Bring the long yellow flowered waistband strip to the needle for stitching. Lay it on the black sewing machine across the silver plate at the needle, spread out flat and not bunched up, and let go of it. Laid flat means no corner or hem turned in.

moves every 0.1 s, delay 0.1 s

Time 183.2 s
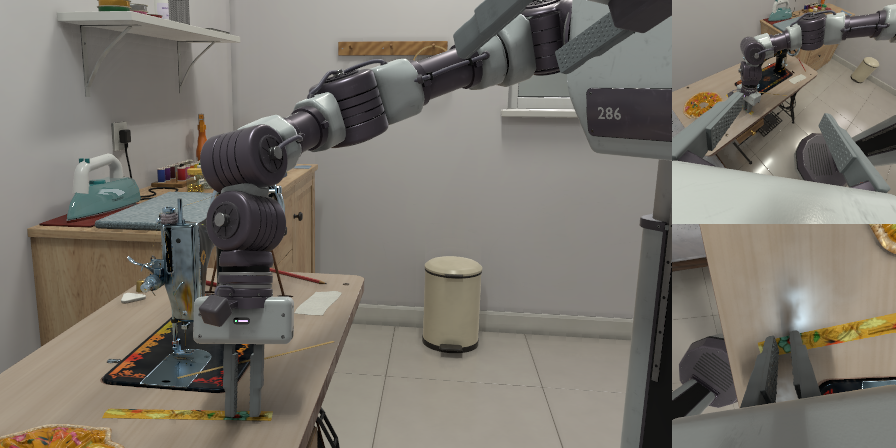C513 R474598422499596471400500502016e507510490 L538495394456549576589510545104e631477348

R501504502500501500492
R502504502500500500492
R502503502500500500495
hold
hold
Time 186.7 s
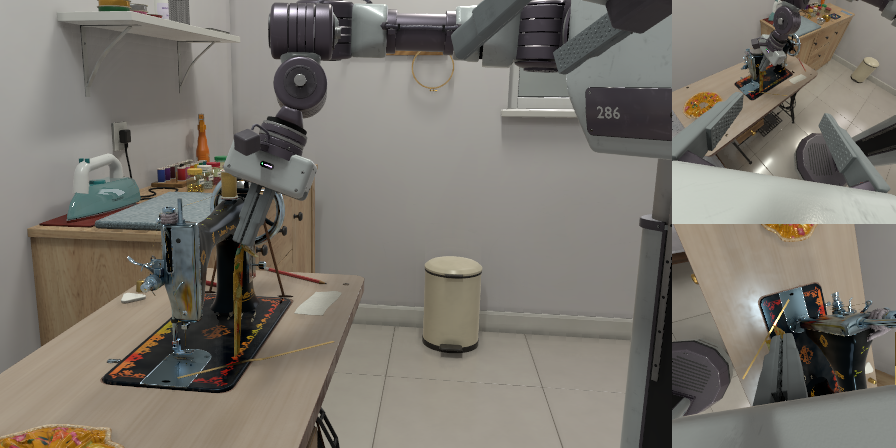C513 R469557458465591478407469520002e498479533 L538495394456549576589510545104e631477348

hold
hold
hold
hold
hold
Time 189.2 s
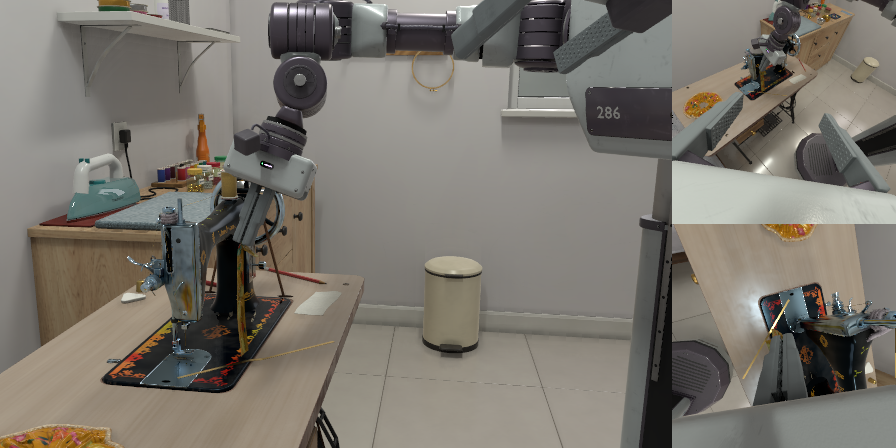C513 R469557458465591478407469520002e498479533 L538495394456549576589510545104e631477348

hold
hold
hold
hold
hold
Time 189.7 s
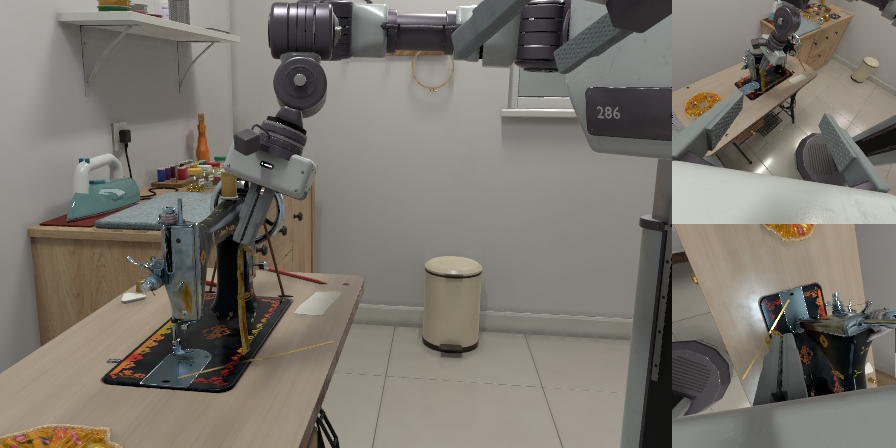C513 R469557458465591478407469520002e498479533 L538495394456549576589510545104e631477348

hold
hold
hold
hold
hold
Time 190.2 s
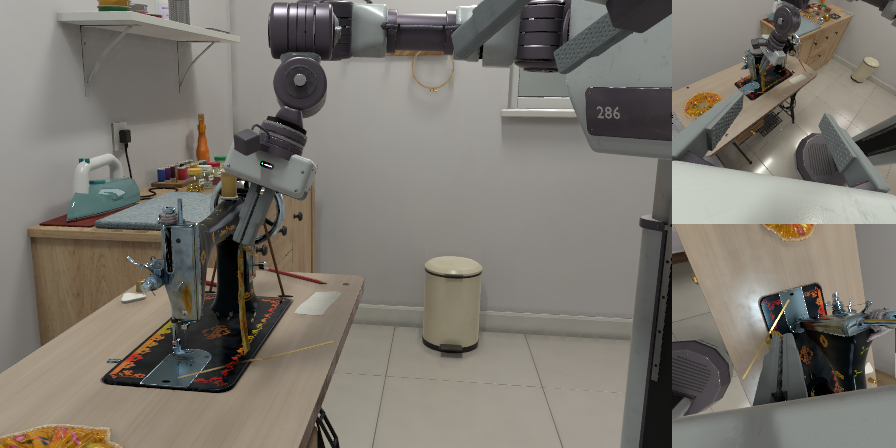C513 R469557458465591478407469520002e498479533 L538495394456549576589510545104e631477348

hold
hold
hold
hold
hold
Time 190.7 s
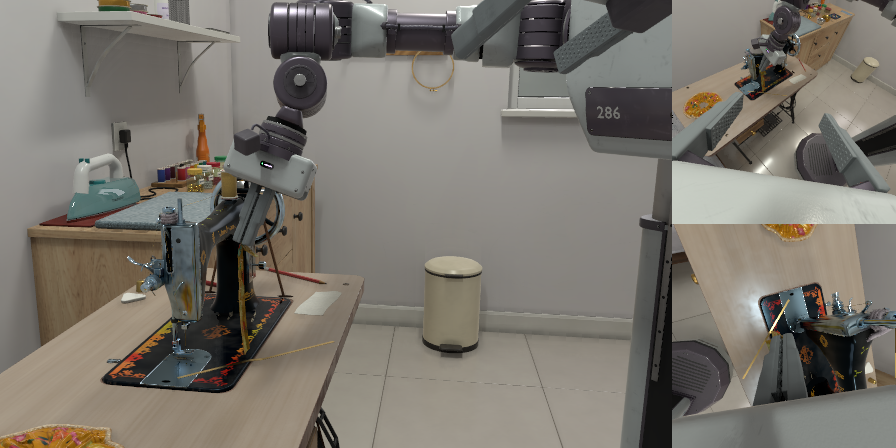C513 R469557458465591478407469520002e498479533 L538495394456549576589510545104e631477348

hold
hold
hold
hold
hold
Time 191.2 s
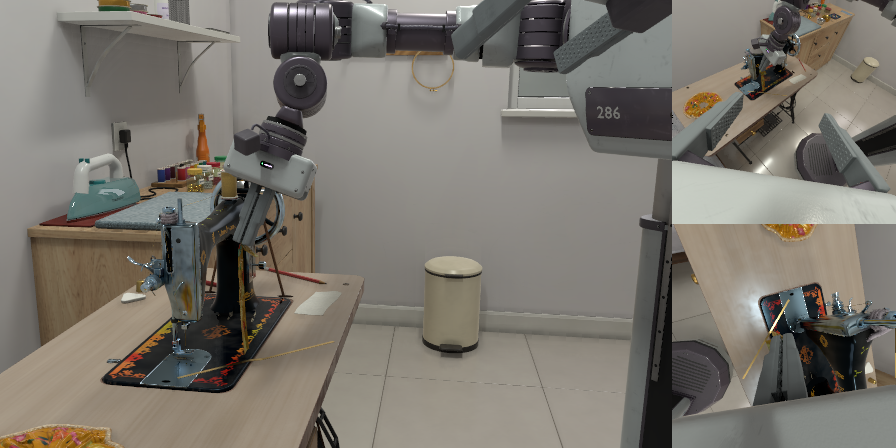C513 R469557458465591478407469520002e498479533 L538495394456549576589510545104e631477348

hold
hold
hold
hold
hold
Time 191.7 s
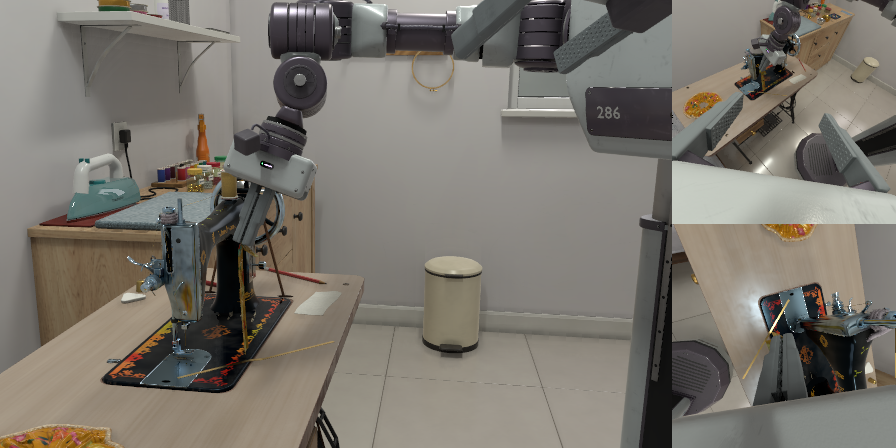C513 R469557458465591478407469520002e498479533 L538495394456549576589510545104e631477348

hold
hold
hold
hold
hold
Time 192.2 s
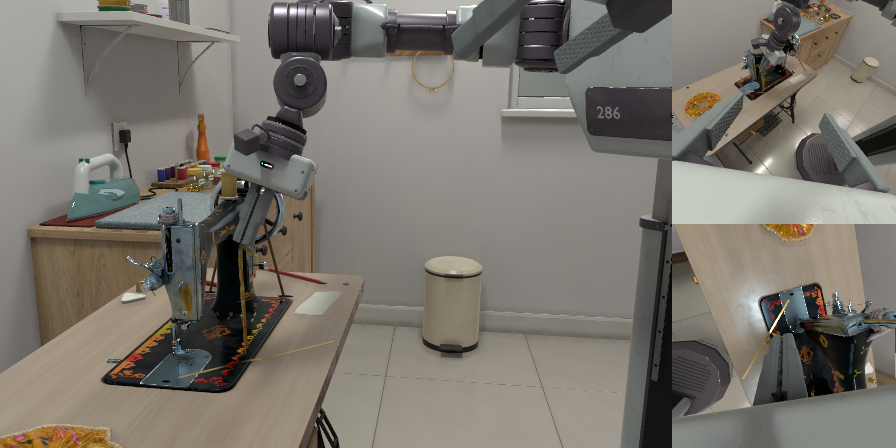C513 R469557458465591478407469520002e498479533 L538495394456549576589510545104e631477348

hold
hold
hold
hold
hold
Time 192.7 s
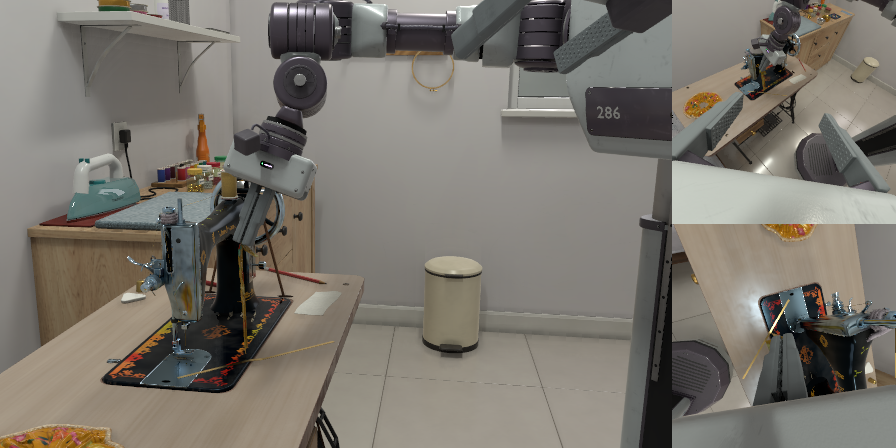C513 R469557458465591478407469520002e498479533 L538495394456549576589510545104e631477348

hold
hold
hold
hold
hold
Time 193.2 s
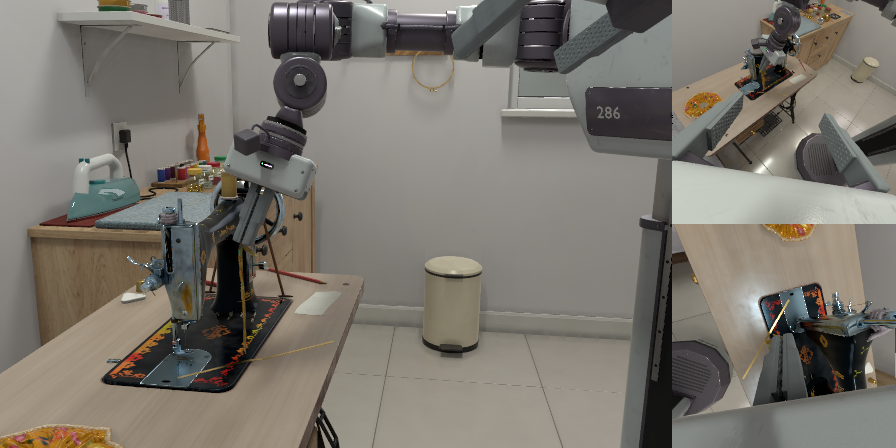C513 R469557458465591478407469520002e498479533 L538495394456549576589510545104e631477348

hold
hold
hold
hold
hold
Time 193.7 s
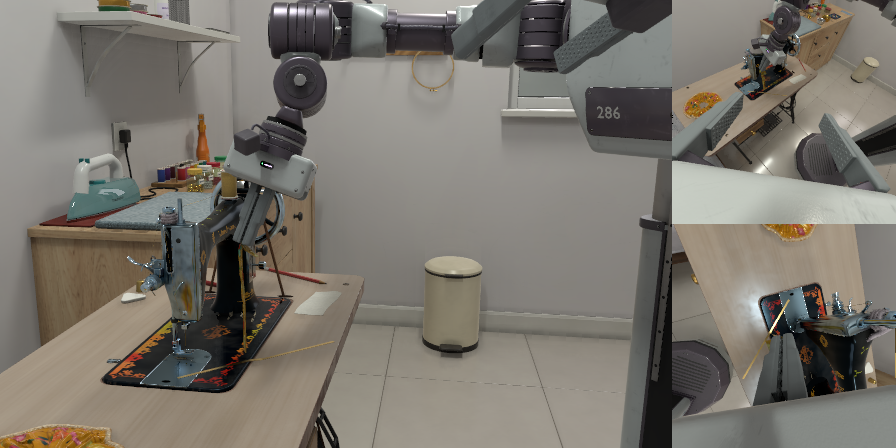C513 R469557458465591478407469520002e498479533 L538495394456549576589510545104e631477348

hold
hold
hold
hold
hold
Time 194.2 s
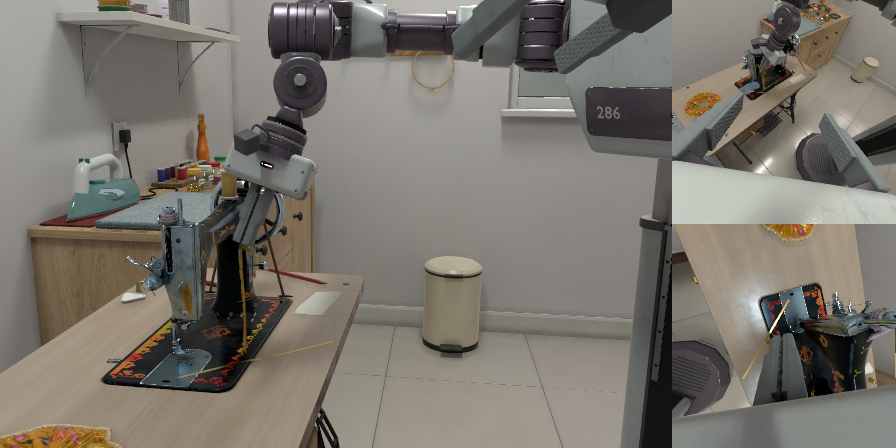C513 R469557458465591478407469520002e498479533 L538495394456549576589510545104e631477348

hold
hold
hold
hold
hold
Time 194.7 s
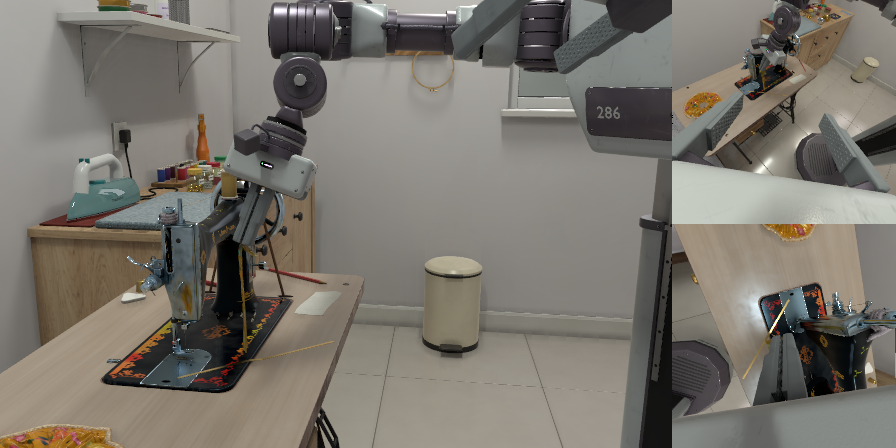C513 R469557458465591478407469520002e498479533 L538495394456549576589510545104e631477348

hold
hold
hold
hold
hold
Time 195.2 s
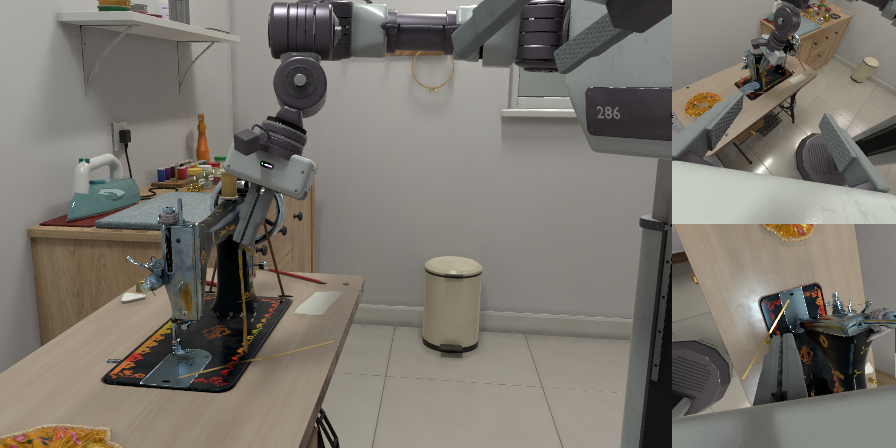C513 R469557458465591478407469520002e498479533 L538495394456549576589510545104e631477348

hold
hold
hold
hold
hold
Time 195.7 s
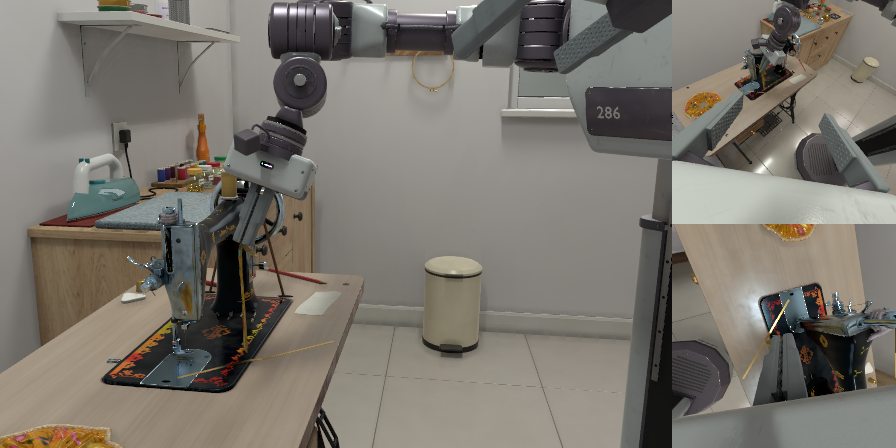C513 R469557458465591478407469520002e498479533 L538495394456549576589510545104e631477348

hold
hold
hold
hold
hold
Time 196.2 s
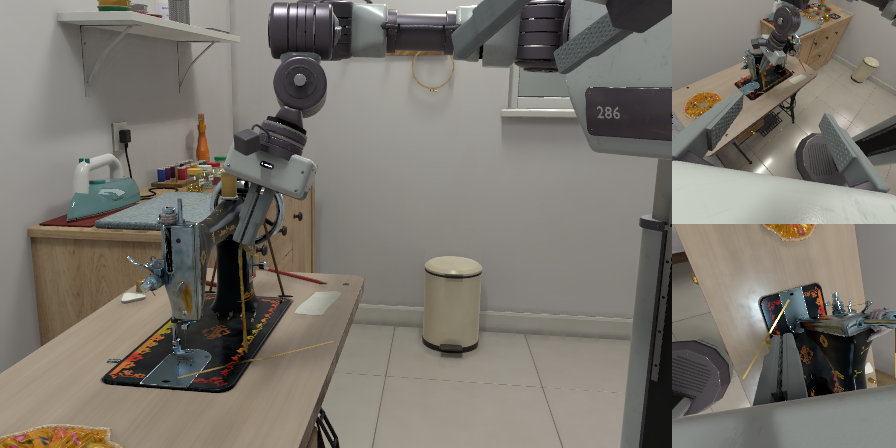C513 R469557458465591478407469520002e498479533 L538495394456549576589510545104e631477348

hold
hold
hold
hold
hold
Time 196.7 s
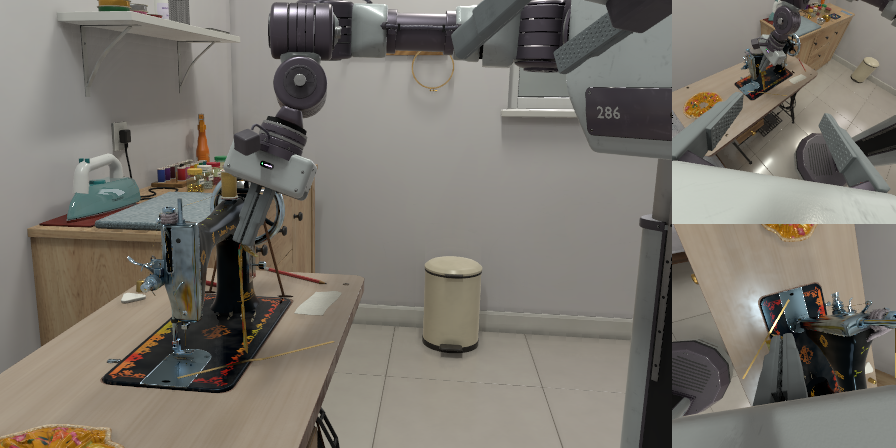C513 R469557458465591478407469520002e498479533 L538495394456549576589510545104e631477348

hold
hold
hold
hold
hold
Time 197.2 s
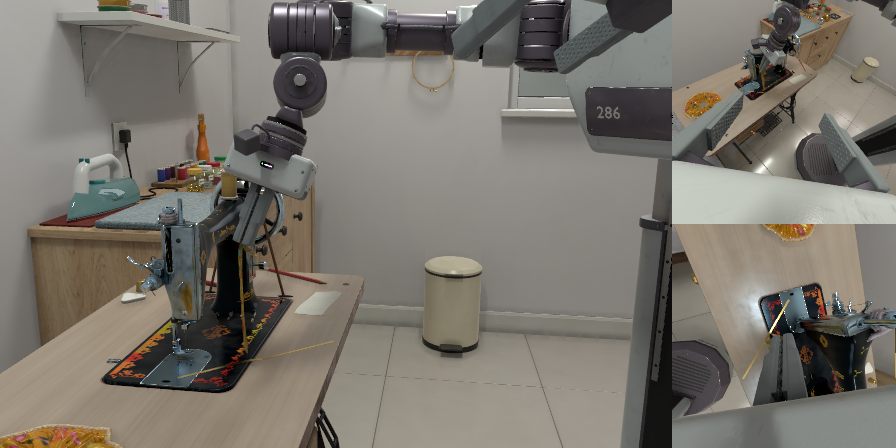C513 R469557458465591478407469520002e498479533 L538495394456549576589510545104e631477348

hold
hold
hold
hold
hold
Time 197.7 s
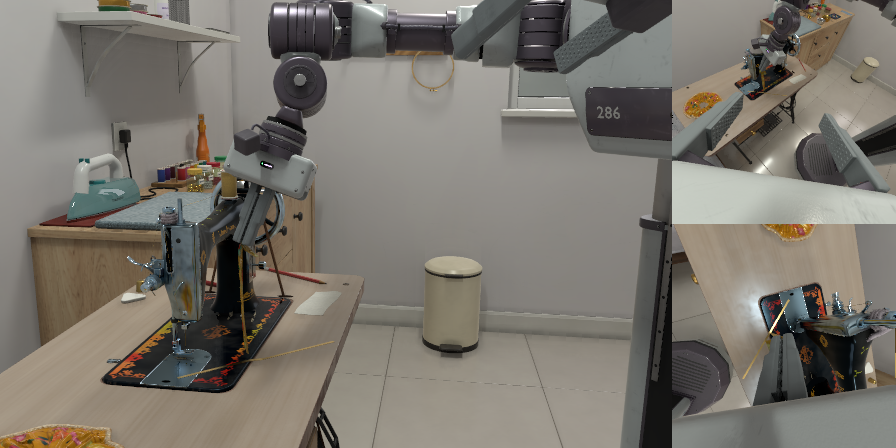C513 R469557458465591478407469520002e498479533 L538495394456549576589510545104e631477348

hold
hold
hold
hold
hold
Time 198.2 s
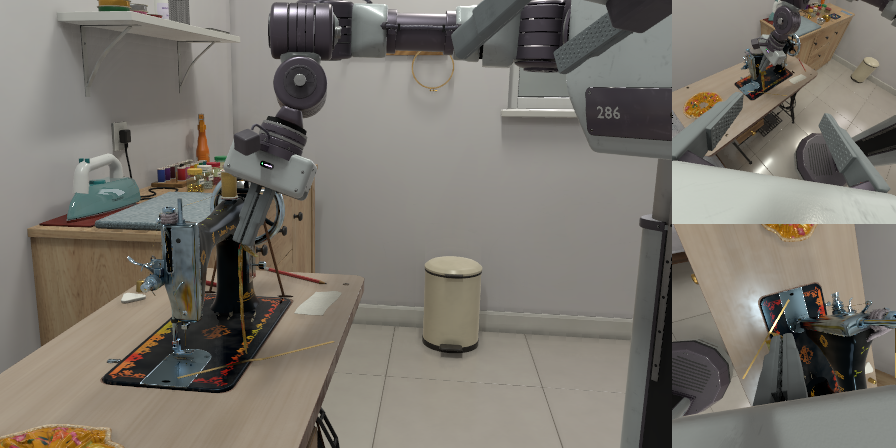C513 R469557458465591478407469520002e498479533 L538495394456549576589510545104e631477348

hold
hold
hold
R492498501
R484497502
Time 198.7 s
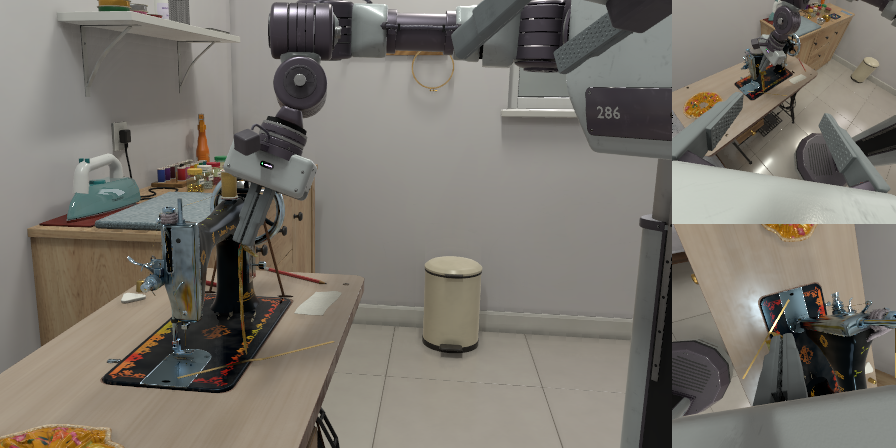C513 R467557458465591478407469520002e498479533 L538495394456549576589510545104e631477348

R481498503
R484501503
R496507502
R509514500
R518520497500500500500
